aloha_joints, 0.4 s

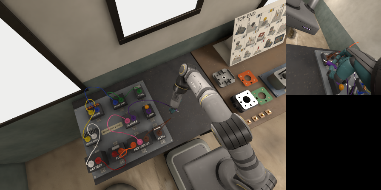R joints -22 43 -30 84 -129 -98 34, 438 108 133, -10 14 -98, -59 79 17, 2, tips 15 28 90, 15 48 92, 5 38 54. Torso joints 584. Base. Camera 287 291 901, 35 -9 -93, -41 -91 -6
[-0.382, 0.743, -0.525, 1.460, -2.244, -1.716, 0.591, 0.03, 0.015, 0.028, 0.090, 0.015, 0.048, 0.092, 0.005, 0.038, 0.054, 0.584, 0.000, 0.000, 0.000]

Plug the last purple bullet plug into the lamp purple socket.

[-0.334, 0.625, -0.418, 1.635, -1.915, -1.503, 0.247, 0.00, 0.016, 0.036, 0.087, 0.016, 0.041, 0.088, 0.005, 0.038, 0.053, 0.584, 0.000, 0.000, 0.000]
